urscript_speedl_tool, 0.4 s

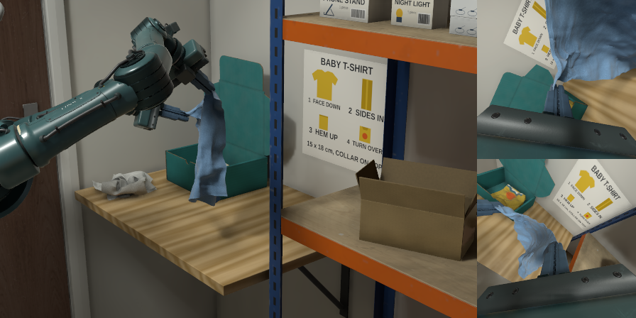R -75 363 1629, 57 65 50, 79 -60 -12, 2. L -146 475 1794, 89 35 30, -20 88 -44, 2. Base. Camera 754, 0 31 95, 100 1 0

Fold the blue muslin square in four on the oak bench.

speedl(in_tool([-0.062, -0.049, 0.013, 0.05, -0.04, -0.17]), a=5) # right
rq_move(255) # right
speedl(in_tool([-0.008, 0.009, -0.080, -0.14, -0.33, 0.09]), a=5) # left
rq_move(255) # left
set_base([0.000, 0.000, 0.000])
